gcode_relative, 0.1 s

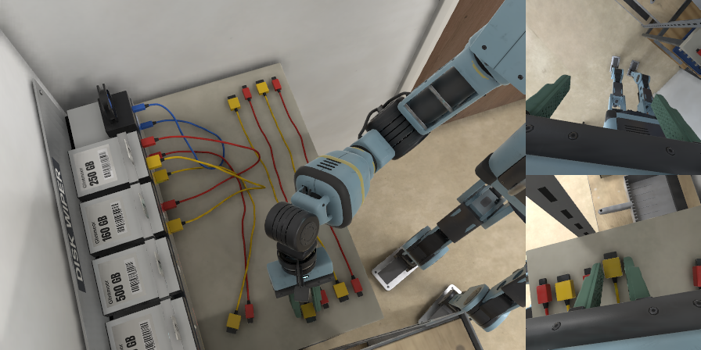R 463 -197 27, 23 52 -82, 91 -40 0, 29. L 293 199 384, 0 0 -100, 0 -100 0, 110. Camera 599 -167 1030, -23 -27 -93, -75 66 0

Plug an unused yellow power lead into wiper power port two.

T1 G91 G1 X-0.7 Y0.5 Z-1.4
